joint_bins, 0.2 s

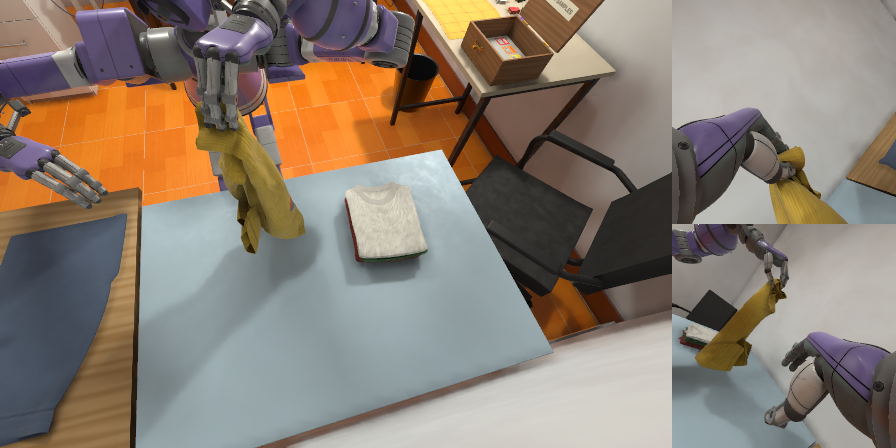R joints 77 89 -21 118 128 -42 -28, 482 -230 262, 36 44 -82, 53 63 57, 70, tips 15 5 124, 21 89 125, 4 89 125, -12 89 122. L joints 149 45 -66 111 69 -63 49, 543 42 440, 55 -34 -76, -67 37 -65, 4, tips 15 -33 125, 21 -52 126, 3 -52 126, -13 -47 122. Torso joints 290. Base. Camera 908 109 758, -46 15 -88, 25 97 4

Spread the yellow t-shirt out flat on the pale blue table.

128 128 128 128 128 128 128 184 128 128 128 128 128 128 128 128 128 128 128 128 133 126 136 118 137 130 116 0 128 128 128 128 128 128 128 128 128 128 128 128 128 128 128 128
